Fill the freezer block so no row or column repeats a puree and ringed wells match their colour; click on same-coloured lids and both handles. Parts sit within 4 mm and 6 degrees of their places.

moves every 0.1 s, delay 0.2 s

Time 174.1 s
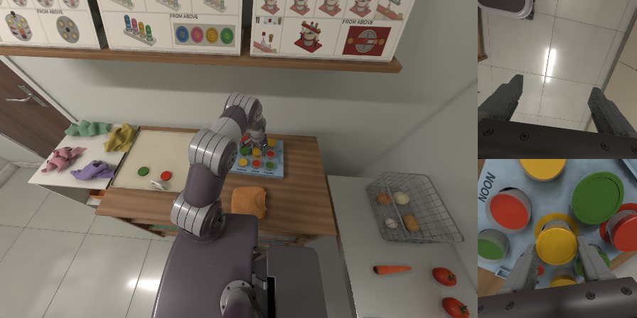C557 R527698385511599508435500576055e502587342 L399669128500600500494500400094e430556155 E414557

hold
hold
R500499499
R500500499
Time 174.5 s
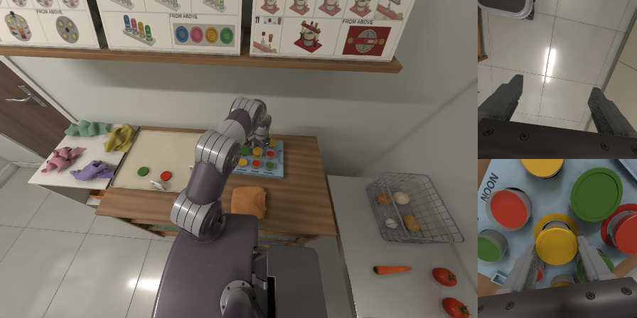C557 R527699385500600499435501576055e505591343 L398669128500600500494500400094e430556154 E414557

R499504499
R499508499
R499510498
R499511499
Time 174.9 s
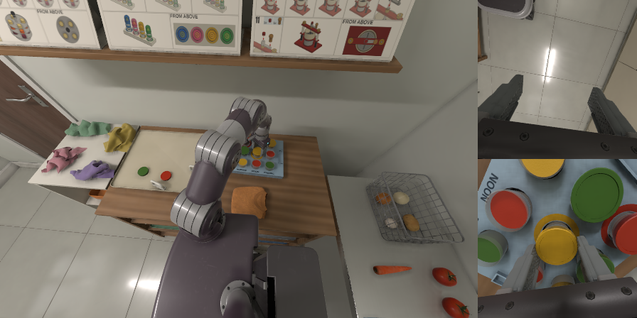C557 R527700386500600500435501576055e505592344 L399669128500600500494500400094e430556155 E414557

R499512499
R499510499
R499505499
R499501499
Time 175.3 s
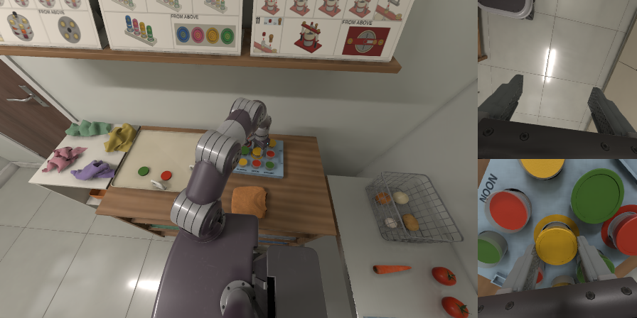C557 R527700386501600500435500576055e505592345 L399670128501600501494501400094e430556156 E414557

R499500499
hold
hold
R499500499500500500510
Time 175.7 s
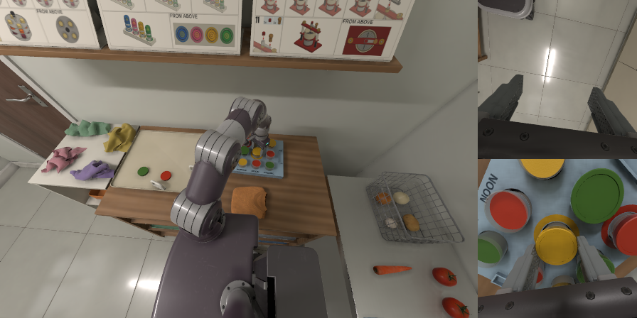C557 R527700385501600499435501576055e505591343 L398669128500600500494500400094e430556154 E414557

R499500499500500500506
hold
R500499499
R499497499
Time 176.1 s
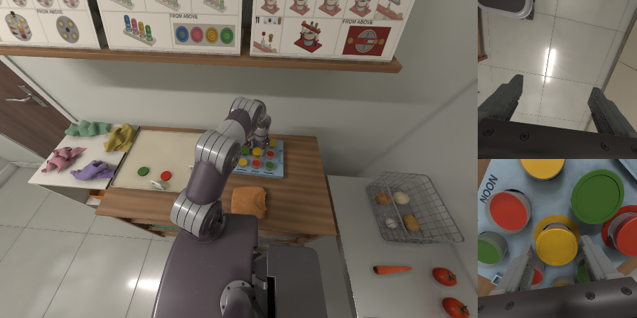C557 R527700385501600500435501576061e505591343 L399669128500600500494500400094e430556154 E414557

R494486499500498500500
R487477498500494500500
R473479498500489500500
R459487497500484500509
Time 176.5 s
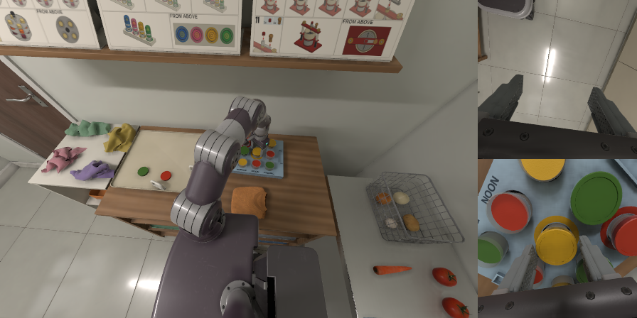C557 R525696385501600500434501575061e503587342 L398669128500600500494500400094e430556154 E414557

R452494497500481500500
R452498497500480500500
R452499496499480501500
R452499496499481501500
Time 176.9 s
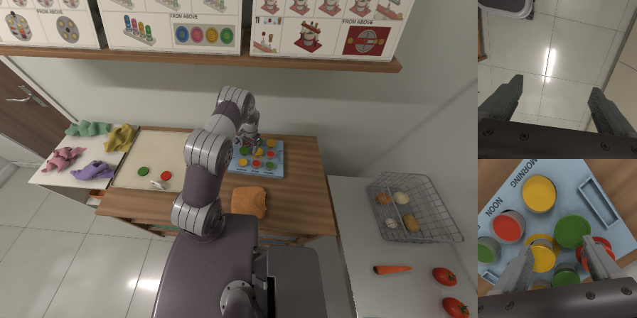C557 R509692384501600500418501557070e492580342 L399669128500600500494500400094e430556155 E414557

R452500496500481501500
R452500497500481501500
R452499497500481501500
R452499496500480501500
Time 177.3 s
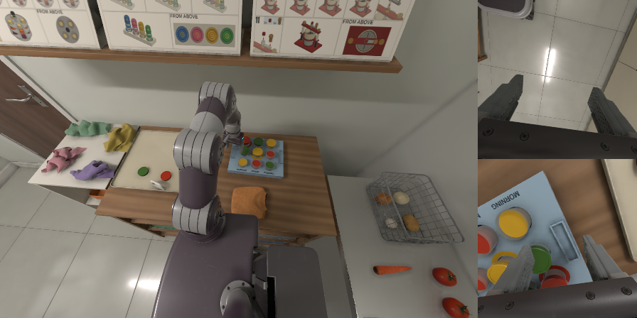C557 R491692383501600500406501535070e483578343 L399669128500600500494500400094e430556154 E414557

R452499496500480501500
R452499497500481500500
R452500497500481500500
R452500497500481501500
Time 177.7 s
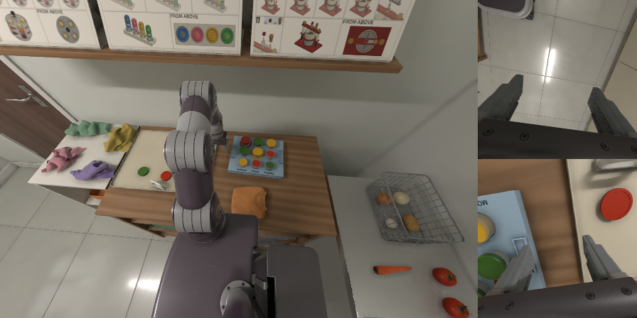C557 R469692381501600500400501503070e468577342 L399669128500600500494500400094e430556155 E414557

R457501497500483501500
R463504497500485501500
R474507498500489501500
R485509499500494501500
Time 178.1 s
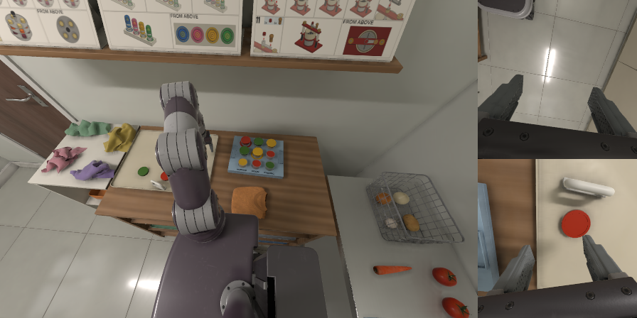C557 R450692380501600500403501477070e457578341 L399669128501600500494500400094e431556155 E414557

R494506500500497501500
hold
hold
R500499499
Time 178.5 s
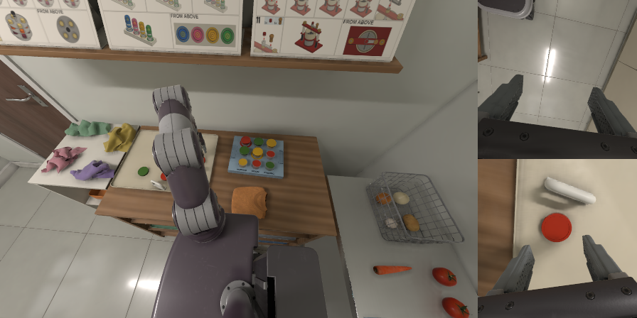C557 R444696380501600500405500469070e455581342 L399669128501600500494500400094e431556154 E414557

R500502499
R501515497
R502529496
R502535497
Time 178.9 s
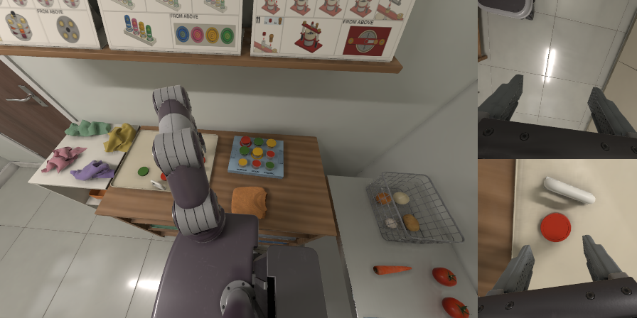C557 R444696380500600500405500469070e454581342 L399669128501600500494500400094e431556155 E414557

R501532499
R501521499
R501509499
R501502499
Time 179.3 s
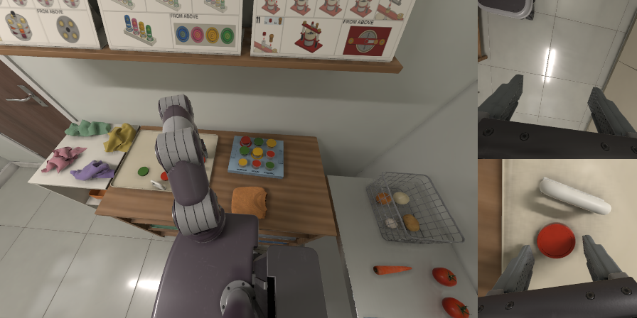C557 R444709378500600499405500469070e454591345 L399669128501600500494500400094e431556154 E414557

hold
hold
R500499500500500500473
R500498500
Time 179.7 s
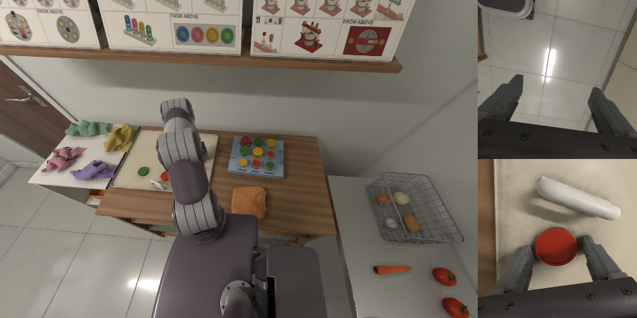C557 R444712378500600500405500469070e453594346 L399669128501600500494500400094e431556155 E414557

hold
hold
hold
hold
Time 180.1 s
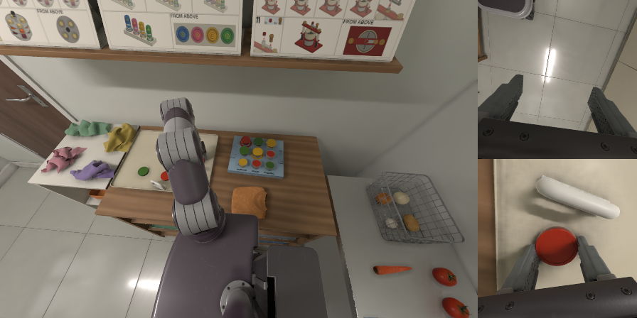C557 R444712379500600500405500469055e453593346 L399669128501600500494500400094e431556154 E414557

hold
hold
R502499499
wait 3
R500484500
R501467500
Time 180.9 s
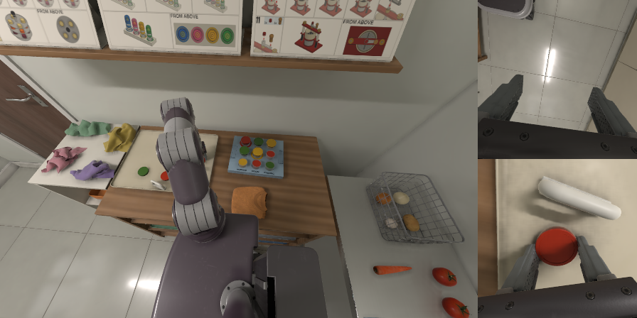C557 R445712378500600500405500469055e454593346 L399669128501600500494500400094e431556154 E414557

R507454499500502500500
R515451498500505500500
R530458499501509501500
R545470501501513501500
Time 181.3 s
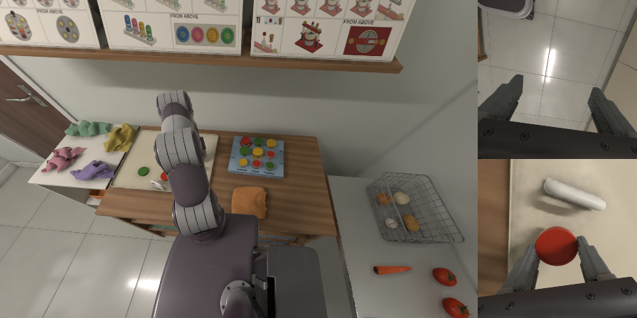C557 R446698379500600501404500471055e457579341 L399669128501600500494500400094e431556154 E414557

R554482502501516500500
R558489502502517499500
R558494501502517499500
R559497501502517499500
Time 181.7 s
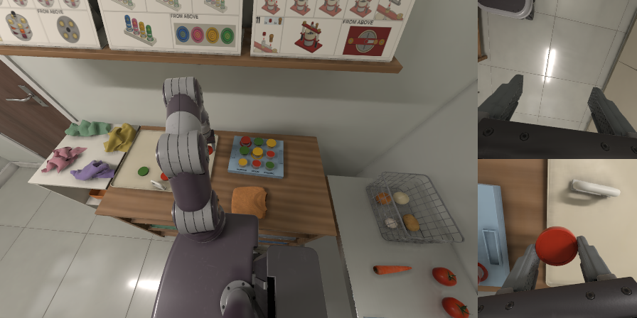C557 R465686379499600503400499490055e470571338 L399669128500600500494500400094e430556155 E414557

R559499501502518499500
R559499501502518499500
R559500501503518498500
R559500501503518498500
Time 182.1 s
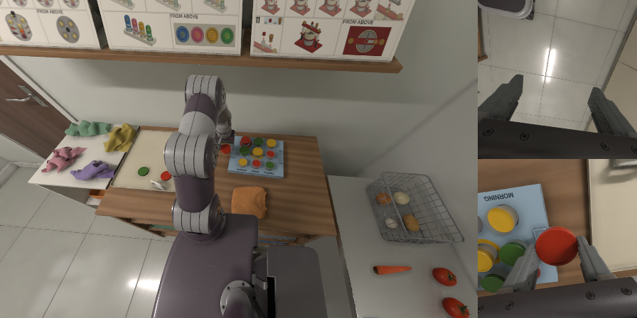C557 R489685380500600506401499516055e484571338 L399669128500600500494500400094e430556155 E414557

R560499501502518498500
R560499501502517498500
R559499501502517498500
R557499501502517498500
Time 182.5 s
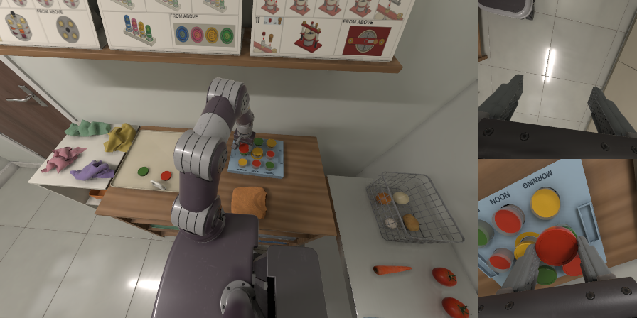C557 R513685381503600509408499540055e497573336 L399669128500600500494500400094e430556155 E414557

R553499500502516498500
R546500500502514498500
R533500500501510498500
R522499500501507498500
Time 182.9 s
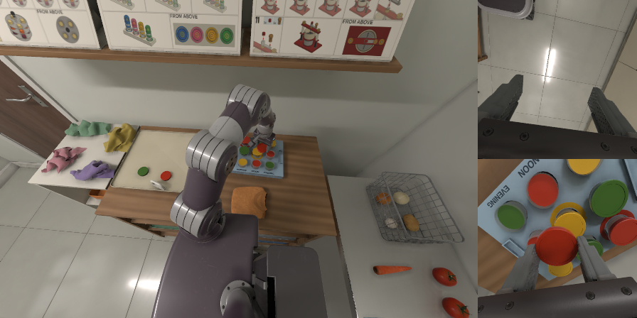C557 R534685381507599510419499558055e506577335 L398669128500600500494500400094e430556154 E414557

R511499500
hold
hold
hold
